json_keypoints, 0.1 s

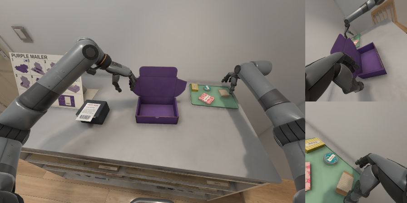R 761 -450 917, 4 -1 -100, 100 -3 4, 96, tips 16 -11 122, 29 104 124, 6 105 124, -18 105 121. L 563 158 1032, 0 0 -100, -37 93 0, 40, tips 17 -18 124, 26 -74 125, 6 -75 125, -15 -75 121. Base. Camera 131 5 1385, 70 4 -71, 5 -100 0
{"right": {"points": [756.2, -448.6, 1037.4, 702.8, -448.6, 915.3, 818.6, -451.6, 919.7], "thumb": [16.4, -11.3, 122.2], "index": [28.9, 104.5, 124.0], "middle": [5.6, 105.3, 124.3], "ring": [-17.8, 104.6, 121.4]}, "left": {"points": [563.1, 157.8, 1151.6, 551.9, 185.5, 1031.6, 574.1, 129.8, 1031.6], "thumb": [16.9, -18.2, 123.9], "index": [26.0, -74.5, 125.0], "middle": [5.6, -75.1, 124.7], "ring": [-15.1, -75.2, 121.1]}, "base": [0.0, 0.0, 0.000]}

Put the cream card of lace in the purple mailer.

{"right": {"points": [754.2, -451.4, 1012.3, 701.2, -456.8, 890.2, 816.2, -447.9, 894.5], "thumb": [16.4, -9.3, 123.2], "index": [28.9, 102.5, 125.0], "middle": [5.6, 103.3, 125.3], "ring": [-17.8, 102.6, 121.4]}, "left": {"points": [563.1, 157.7, 1151.6, 551.9, 185.3, 1031.6, 574.0, 129.7, 1031.6], "thumb": [17.0, -18.7, 123.9], "index": [26.4, -74.4, 124.9], "middle": [5.6, -74.6, 124.6], "ring": [-15.4, -74.9, 121.1]}, "base": [0.0, 0.0, 0.001]}
